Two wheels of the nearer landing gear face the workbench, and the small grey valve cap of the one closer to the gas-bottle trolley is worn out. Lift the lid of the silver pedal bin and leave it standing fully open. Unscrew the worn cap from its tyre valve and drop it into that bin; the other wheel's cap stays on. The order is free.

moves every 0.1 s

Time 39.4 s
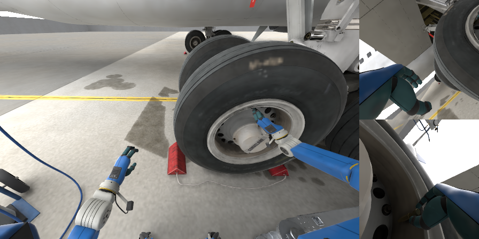C537 R608591395501480598419442489013t515527625i515566626m507543574e626572278 L449618340513557581491582443049t515485624i521421625m504420625e422627209 E500537

R499498499501488560500
R500497499501488560500
R500497499502488560500e481532505
R500497500502488559500i499503500
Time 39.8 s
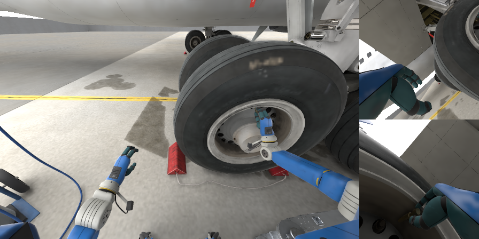C537 R608592395501479598488403480011t515527625i516563625m507543574e619587281 L449618340513557581491582444049t515485624i521421625m504420625e422627209 E500537

R499497500501488559500i499504500
R499497500501488559500i499506500e490521496
R499498499501488560500
R499498500501488559500i499506501
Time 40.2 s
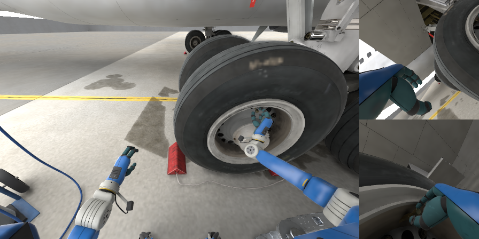C537 R608591395502479598563424483013t515527625i515567625m507543574e615595280 L449618340513557581491582443049t515485624i521421625m504420625e422627208 E500537

R500498499501488559500e495514491
R499499499501487560500i500500501
R499499499501488559500i500497500e499509490
R499499500501488556500
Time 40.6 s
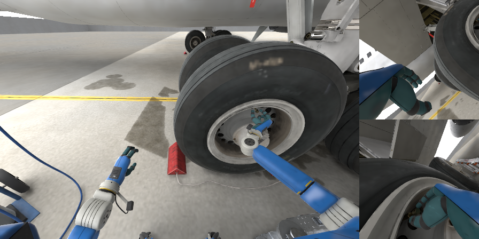C537 R608591395502479598600493497014t515527625i515568626m507543574e613600276 L449618340513557581491582444049t515485624i521421625m504420625e422627209 E500537

R499498500500492537500
R499499499500496517500
hold
hold
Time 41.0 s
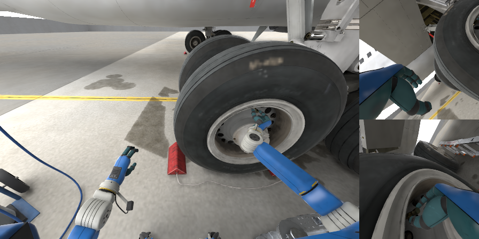C537 R608591395502479598599517502013t515527625i515567626m507543574e613602274 L449618340513557581491582444049t515485624i521421625m504420625e422627209 E500537

R500498500
hold
hold
R500498500
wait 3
R500498499t500506500i501494500
hold
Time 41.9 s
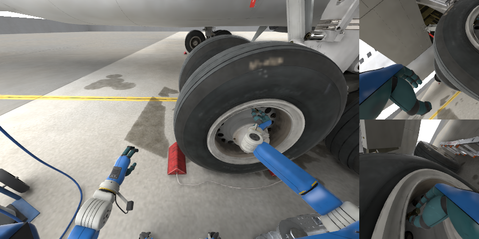C537 R608591395502479598599517502009t515529625i515564626m507543574e613602274 L449618340513557581491582444049t515485624i521421625m504420625e422627209 E500537

Rt500506500i501494500
Rt500506500i500494500
Rt500506500i500494500
Rt500503499i500497499
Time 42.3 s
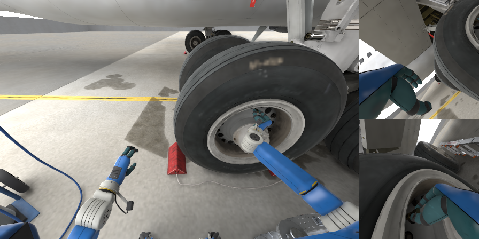C537 R608591395502479598599517502003t515534625i515560627m507543574e613602274 L449618340513557581491582444049t515485624i521421625m504420625e422627209 E500537

Rt500507497i501493497m500500498
Rt501512495i502488495m500500497
R500498500500503488500t501514495i502487495
R500498499499507467500m500500497e500494507
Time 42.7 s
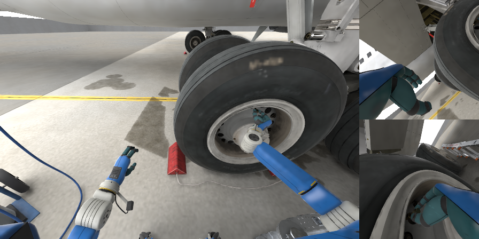C537 R608591395502479598600507500002t515534624i516559625m507543572e613601274 L449618340513557581491582444049t515485624i521421625m504420625e422627209 E500537

R499498499499511449500m500500497
R499498499499513441500m500500497
R499498499500513440500m500500497e502488512
R499498499499512440500
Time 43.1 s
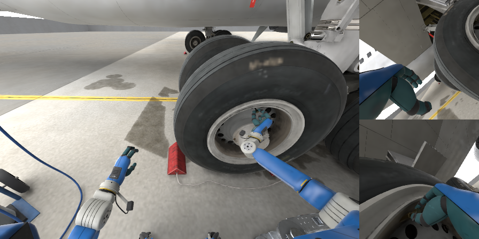C537 R608591395502479598576436485002t515535624i516559625m507544568e613598278 L449618340513557581491582444049t515485624i521421625m504420625e422627209 E500537

R500498499499512440500i502487496m500500497
R499498499499512440500e507482508
R499498499500512440500m500500497
R499498499499512440500
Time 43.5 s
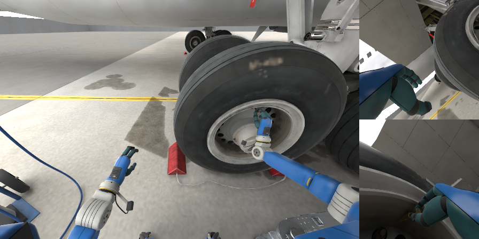C537 R608591395502479598504402479002t515535624i516559625m507544565e616591281 L449618340513557581491582444049t515485624i521421625m504420625e422627209 E500537

R499498499499513441500e515471501
R499498499499513440500m500501498
R500498500499512441500
R500498500498512440500
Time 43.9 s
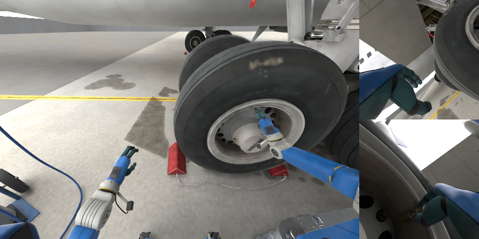C537 R608591395502479598430430486002t515535624i516559626m507545563e622580281 L449618340513557581491582444049t515485624i521421625m504420625e422627209 E500537

R499498499498512441500
R499498499499513441500
R499498500499513440500e515454485
R499498500499512440500
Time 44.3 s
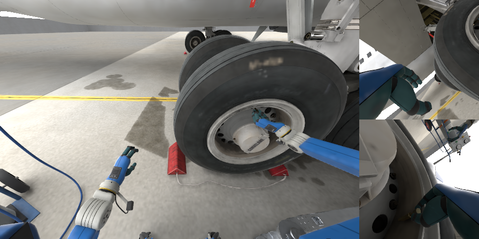C537 R608592395502478598400501503002t515535624i516559626m507545563e629565275 L449618340513557581491582444049t515485624i521421625m504420625e422627209 E500537

R499498499498512440500
R499498499498513441500
R499498500499513441500
R499498500499513440500
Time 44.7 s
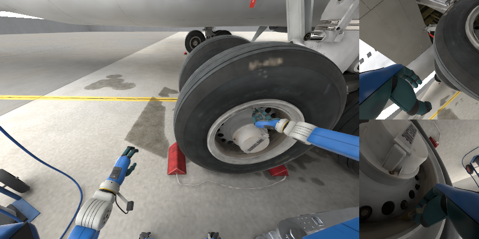C537 R608592395502478598432572517002t515534624i516559625m507545563e632552269 L449618340513557581491582444049t515485624i521421625m504420625e422627209 E500537

R499499500498513440500
R499499499498513440500
R499498499499511452500e497506510
R499498497500506474500
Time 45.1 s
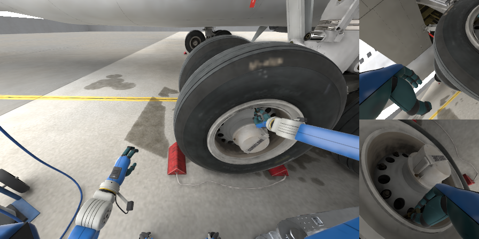C537 R608592395501479598498598521002t515535624i516559626m507545563e631550270 L449618340513557581491582443049t515485624i521421625m504420625e422627208 E500537

R499499496
hold
hold
hold
hold
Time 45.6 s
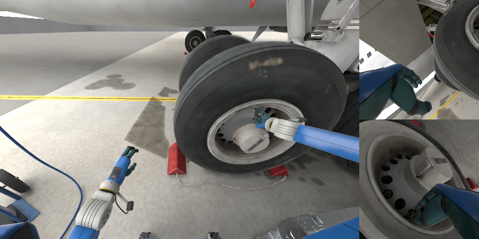C537 R608592394502479598501598521002t515535624i516559626m507545563e631552270 L449618340513557581491582444049t515485624i521421625m504420625e422627209 E500537

hold
R499499499
hold
hold
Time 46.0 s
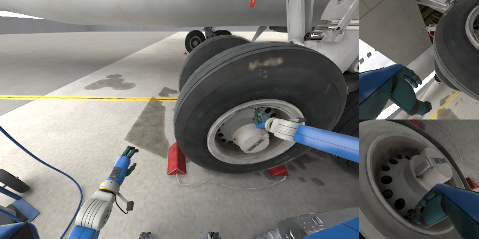C537 R608592394502479598500598521002t515534624i516559626m507545563e631552270 L449618340513557581491582444049t515485624i521421625m504420625e422627209 E500537

hold
R499499496
R499500493
R499501488
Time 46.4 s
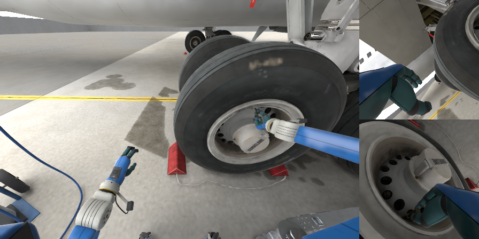C537 R608592393502479598500598521002t515534624i516559626m507545563e632552269 L449618340513557581491582444049t515485624i521421625m504420625e422627209 E500537

R499501484
R499503477
R499504470501500503500
R497507462501498511500
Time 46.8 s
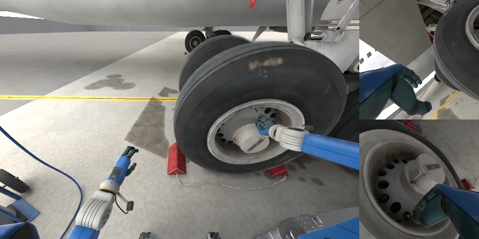C537 R608594383502479598498598521002t515535624i516559626m507545563e633550263 L449618340513557581491582444049t515485624i521421625m504420625e422627209 E500537

R495507460501496520500
R494507465500495523500
R494505474500495522500
R494504480500495520500e502501481
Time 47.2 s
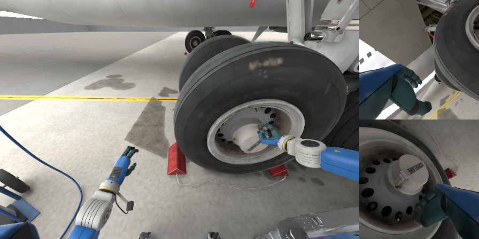C537 R605597371502479598469593521002t515535624i516559626m507545563e635546252 L449618340513557581491582444049t515485624i521421625m504420625e422627209 E500537

R494504482501495519500
R493504482500495520500t503513496i502487495
R495505481500496522500
R496503481500496522500
